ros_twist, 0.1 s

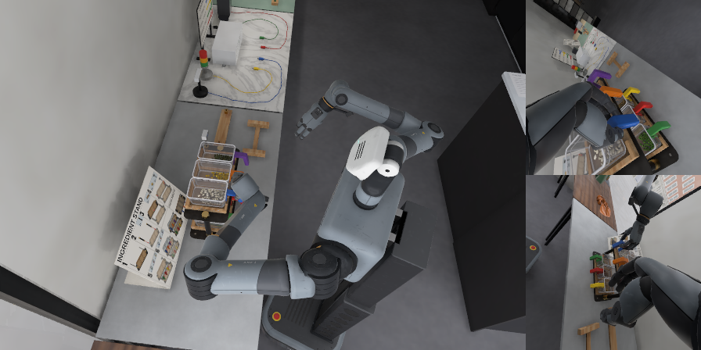R 330 -398 380, 29 -11 -95, 33 94 0, 44, tips 16 16 124, 26 77 125, 6 77 124, -13 41 66. L 467 -59 290, 23 18 -96, -33 94 9, 18, tips 16 -27 123, 25 -62 124, 6 -61 124, -14 -60 121. Base. Camera 142 534 1462, 20 -51 -84, -90 -43 5

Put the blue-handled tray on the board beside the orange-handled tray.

right_twist: {linear: {x: 0.000, y: 0.000, z: 0.000}, angular: {x: 0.00, y: 0.00, z: 0.00}}
right_gripper: {position: 0.044}
right_thumb: {thumb_x: 0.000, thumb_y: 0.000, thumb_z: 0.000}
right_index: {index_x: 0.000, index_y: 0.000, index_z: 0.000}
right_middle: {middle_x: 0.000, middle_y: 0.000, middle_z: 0.000}
right_ring: {ring_x: 0.000, ring_y: 0.000, ring_z: 0.000}
left_twist: {linear: {x: -0.007, y: 0.013, z: -0.012}, angular: {x: -0.07, y: -0.04, z: 0.01}}
left_gripper: {position: 0.003}
left_thumb: {thumb_x: 0.000, thumb_y: 0.000, thumb_z: 0.000}
left_index: {index_x: 0.000, index_y: 0.000, index_z: 0.000}
left_middle: {middle_x: 0.000, middle_y: 0.000, middle_z: 0.000}
left_ring: {ring_x: 0.000, ring_y: 0.000, ring_z: 0.000}
cmd_vel: {linear: {x: 0.000, y: 0.000}, angular: {z: 0.00}}
